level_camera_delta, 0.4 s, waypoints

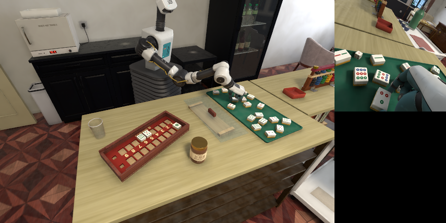R 418 575 892, 12 98 18, 99 -9 -14, 20, tips 15 22 125, 16 71 125, 7 44 69, -10 40 61, -21 40 55. Base. Camera 611, -2 60 80, 100 3 0

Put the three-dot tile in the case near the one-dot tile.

R458454473500500500486t501515497i502485497m500500495r500500497l500501497 B500500500
